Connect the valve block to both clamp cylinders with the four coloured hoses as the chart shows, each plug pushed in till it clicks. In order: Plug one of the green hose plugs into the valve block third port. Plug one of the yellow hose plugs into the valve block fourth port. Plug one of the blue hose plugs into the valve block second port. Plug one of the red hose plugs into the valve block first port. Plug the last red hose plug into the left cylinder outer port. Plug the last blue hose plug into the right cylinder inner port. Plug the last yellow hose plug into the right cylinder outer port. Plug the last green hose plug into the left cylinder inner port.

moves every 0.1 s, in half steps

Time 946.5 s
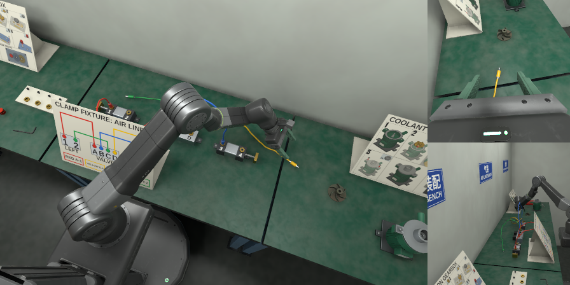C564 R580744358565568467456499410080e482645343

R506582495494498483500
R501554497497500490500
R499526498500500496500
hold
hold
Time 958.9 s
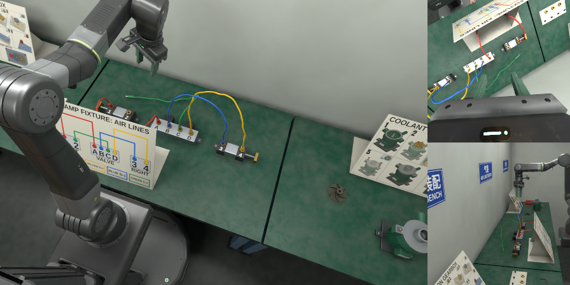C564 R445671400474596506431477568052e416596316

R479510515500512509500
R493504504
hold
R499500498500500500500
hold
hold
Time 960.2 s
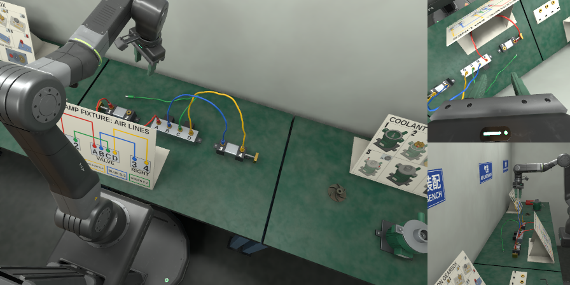C564 R444672402472596507434475571052e416596318

R491500509498506505500
R481502521497510511500
R466512544494520519500
R450522561491530527500
R442538575486536534500
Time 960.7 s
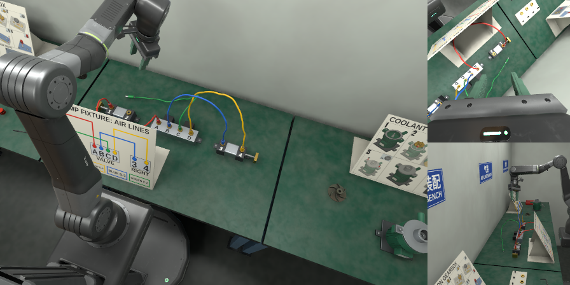C564 R435676413457590508453471583052e418599326

R439552578484540539500
R442570575480540540500
R448584565479536538500
R456598554480530535500
R465606545482526531500
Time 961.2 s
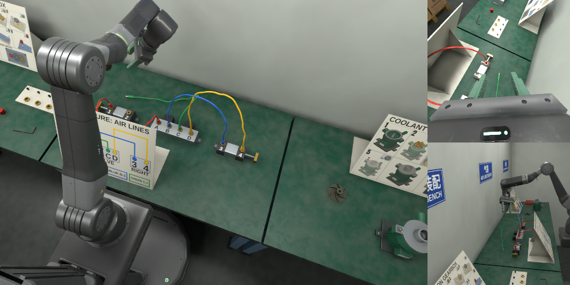C564 R422695430434574510489478597052e424611348

R472612537482522527500
R477616530485518523500
R480620523488516520500
R486622516488514515528
R489622510488510513500
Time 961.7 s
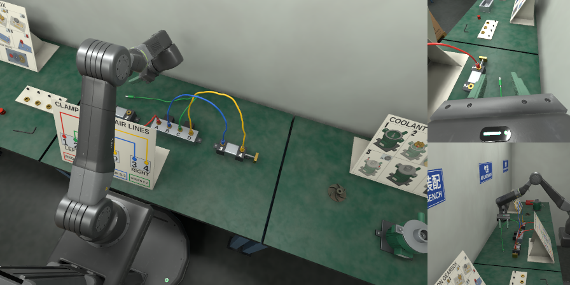C564 R415731439421560512510494599052e431630368

R493620508490508512500
R496608505494506510500
R496590502496504506500
R497564499497504504500
R499540498
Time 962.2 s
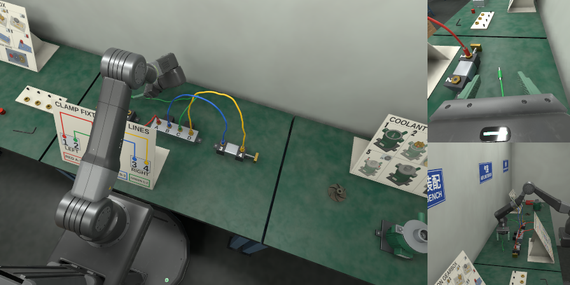C564 R414756440417555512515500599080e436649380

R499518498
R499504498500500500500
hold
hold
R487506500500498500460
R472518503500498500460
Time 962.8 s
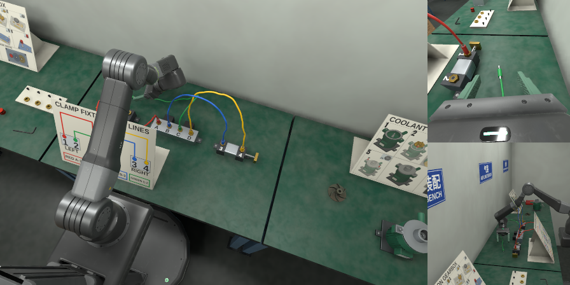C564 R413758440417554512514500599080e436652381

R458532506500496500460
R450540508500494500500
R456542507500494500460
R474536502502496499480
R488524499
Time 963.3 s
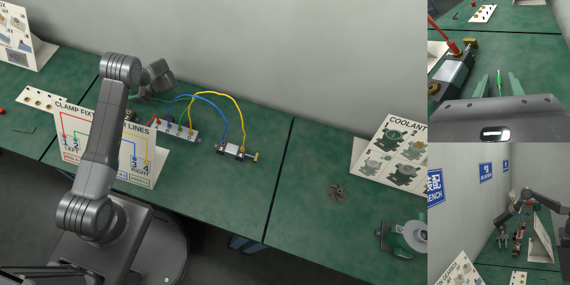C564 R403769442417555508509500600040e430660386

R496514497
hold
R502500499
R502498499500500500468
hold
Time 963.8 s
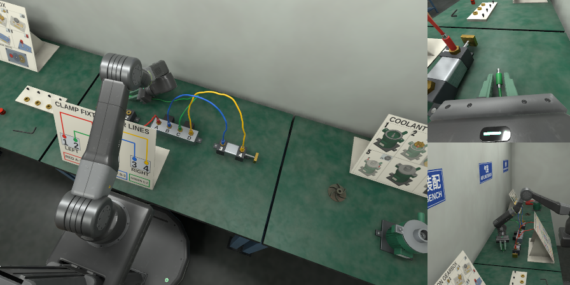C564 R402771442417555508509500600022e430661387

hold
hold
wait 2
R499488498
R499474498499500498500
R500452496494502492500
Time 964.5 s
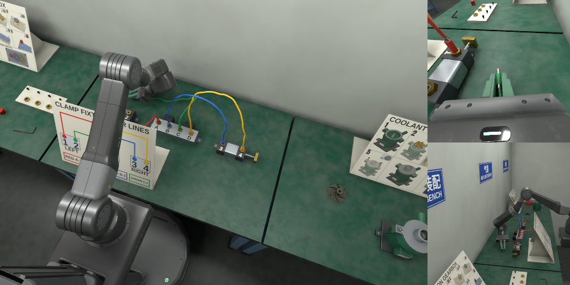C564 R402769442417555508510500600012e430659386

R501432493485504483500
R502410486476506470500
R503400479467510456500
R506402468459516442500
R509412455455522433500
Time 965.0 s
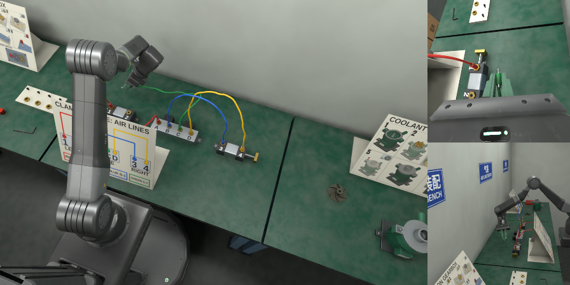C564 R403745438440580497522521595012e417634374

R509430446456526426500
R510452436459526424500
R510480432465526422500
R510506432469528422500
R508536440475526425500
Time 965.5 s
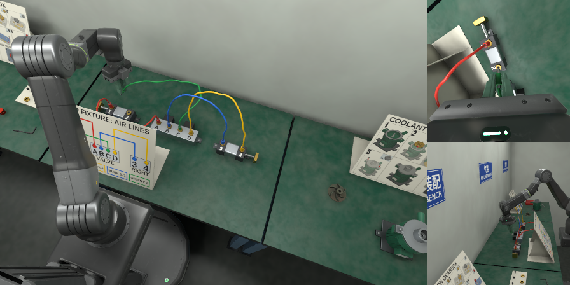C564 R406735421500596471562522575012e398623364

R506560450481522431500
R504566464487516448500
R503560476492510466500
R502540486495504482500
R501522493498502492500
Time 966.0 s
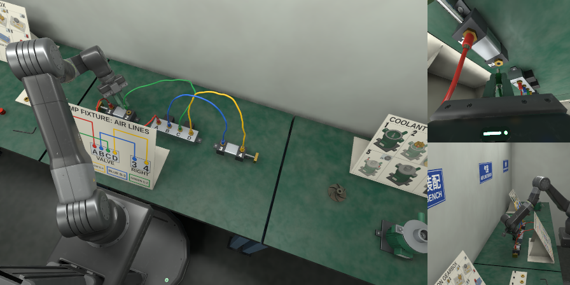C564 R407750413534584458577501564012e386635373

R501508497
hold
hold
R501498497
hold
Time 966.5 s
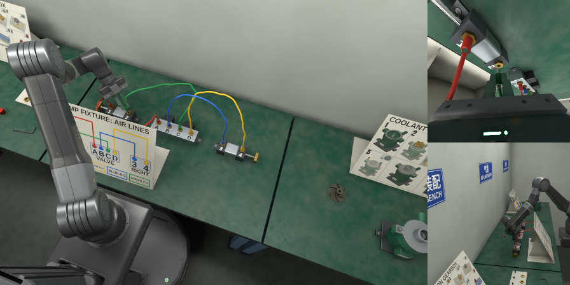C564 R407751413535584458577500564012e386636374

R503504496
R504512498
R504514498
R504512498
R501512497503500501500
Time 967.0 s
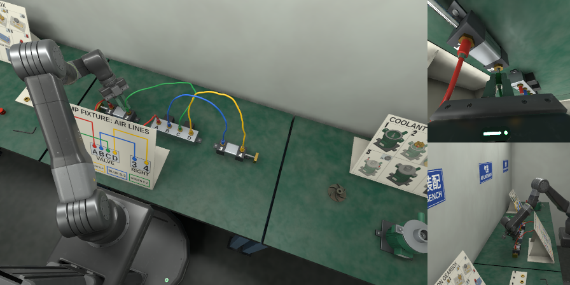C564 R407754413535584458577500564012e386637375

R501510497
R499508498
R499508498
hold
hold
R501512497
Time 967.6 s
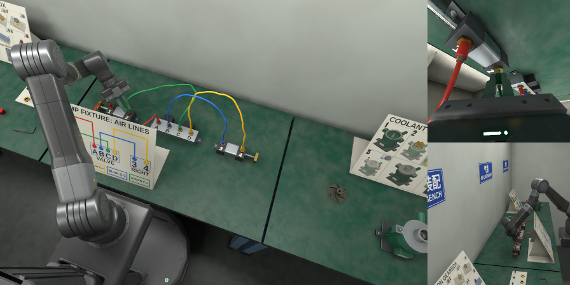C564 R407755413535584458577500564012e385638375

R501520497
R501522497
R501526497
hold
hold
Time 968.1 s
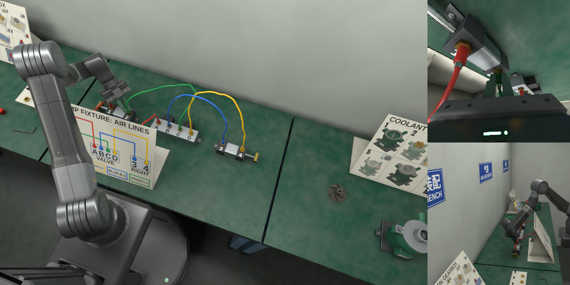C564 R407758413535583458577500564012e385640377

R501510497
R501504497
R501500497
R501496497
hold
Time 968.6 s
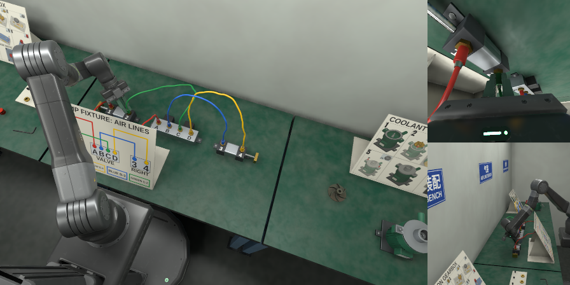C564 R407758413534584458577500564012e385639376

hold
R501496497500500500520
hold
hold
hold
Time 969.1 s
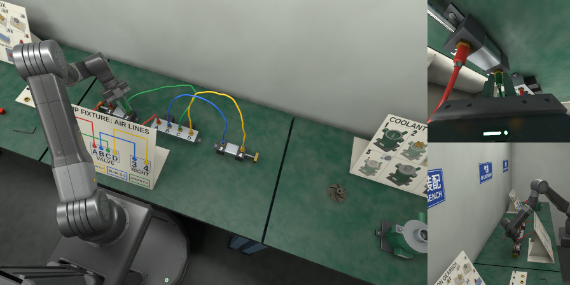C564 R407757413534584458577500563029e386639376

hold
hold
R499496498
R496488502
R493476508
R488462515
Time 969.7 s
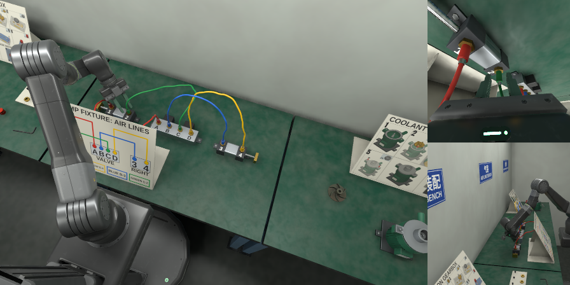C564 R406755414534584458577500563032e385638375

R480450523500498500538
R474438529
R471432535
R466430540
R468434539
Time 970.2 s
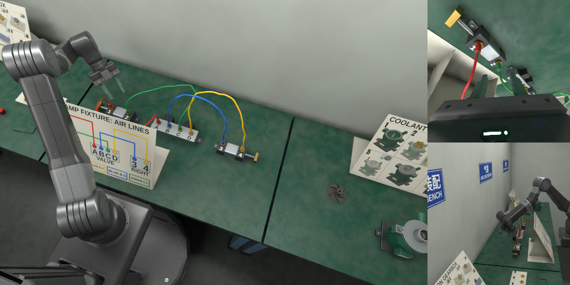C564 R400740422535584458577500564047e383635373

R470442533
R477456525
R486470516
R493482508
R498492501
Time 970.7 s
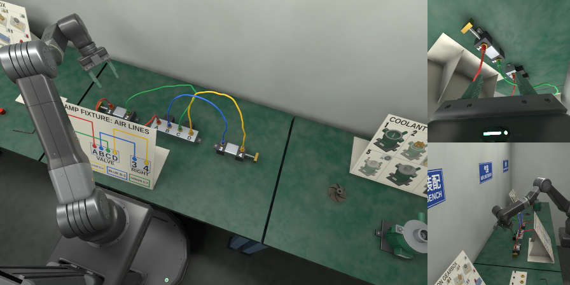C564 R393728430535584458577500564070e381636373

hold
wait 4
R503498496
hold
hold
hold
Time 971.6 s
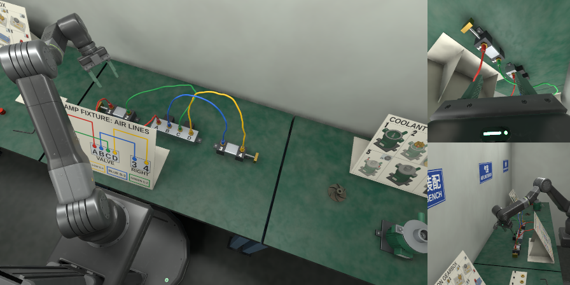C564 R393727430535584458577500564070e381636373

hold
hold
hold
hold
hold
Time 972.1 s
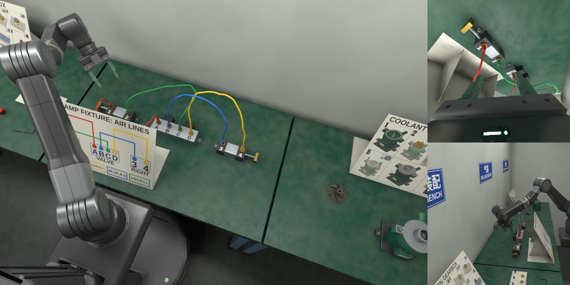C564 R393727430535584458577500564070e381636373

done
